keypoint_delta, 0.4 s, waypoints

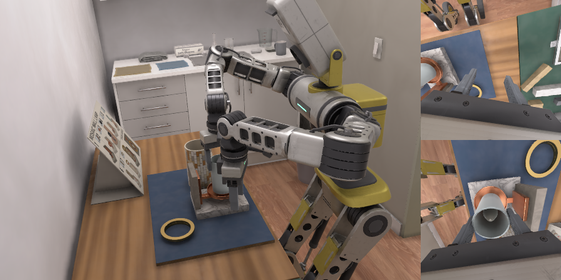R -12 585 1088, 0 100 0, -95 0 -32, 68. L 27 558 842, 0 100 0, -24 0 -97, 62. Base. Camera 1551, -3 42 91, 100 8 0

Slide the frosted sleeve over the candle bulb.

R500508500496500498504500502 L501501501499499500501499500 B500500500
